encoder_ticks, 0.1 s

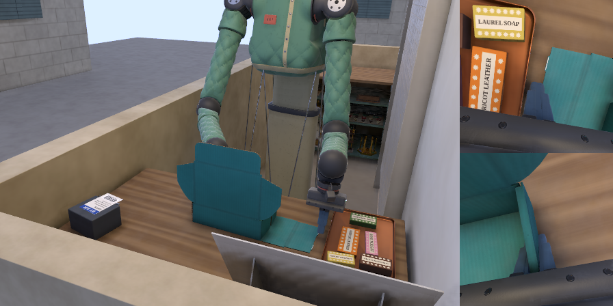R joints 28 3 -41 74 4 -69 35, 859 64 22, 49 5 -87, 11 -99 0, 9. L joints 18 10 12 83 8 -90 -7, 802 469 46, 22 2 -98, 11 -99 0, 0. Torso joints 944. Base. Camera 1795 709 709, -80 -46 -39, -51 86 2
2366,2084,1582,2894,2089,1262,2441,9,2253,2163,2184,2996,2134,1021,1970,0,944,0,0,2048

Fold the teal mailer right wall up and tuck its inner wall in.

2357,2088,1577,2894,2067,1294,2452,7,2254,2165,2182,2991,2133,1019,1971,0,943,0,0,2048
